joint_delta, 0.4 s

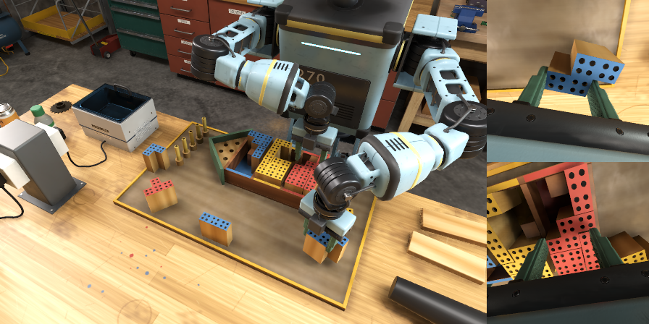R joints 112 7 -99 106 -85 80 -80, 342 44 131, 0 0 -100, 3 100 0, 60. L joints 106 23 -97 69 94 -84 29, 579 148 121, 0 -2 -100, 29 96 -2, 54. Torso joints 490. Base. Camera 1028 187 800, -63 -33 -71, -45 89 -2

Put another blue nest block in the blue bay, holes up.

R505643484495500504428481 L554497506497537453492489 T499 B500500500
